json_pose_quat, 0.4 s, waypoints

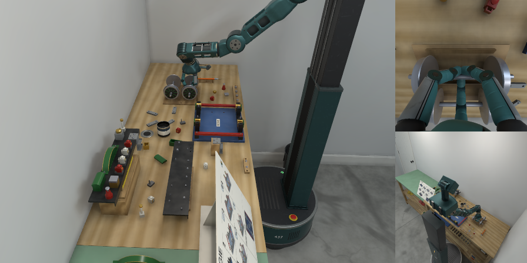R 536 -131 50, 0 0 -100, 49 87 0, 5, tips 0 -7 152, 6 4 152, -15 9 153. Base. Camera 430 1420 854, 4 -81 -58, -100 -5 1
{"arm": {"position": [0.536, -0.131, 0.050], "rotation": [0.001, -0.254, -0.967, 0.000], "gripper": 0.005, "thumb": [0.000, -0.007, 0.152], "index": [0.006, 0.004, 0.152], "middle": [-0.015, 0.009, 0.153]}, "base": [0.000, 0.000, 0.000]}

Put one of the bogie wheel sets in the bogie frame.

{"arm": {"position": [0.536, -0.131, 0.054], "rotation": [0.000, -0.254, -0.967, -0.001], "gripper": 0.000, "thumb": [0.000, 0.003, 0.147], "index": [-0.006, -0.004, 0.144], "middle": [0.000, 0.000, 0.145]}}
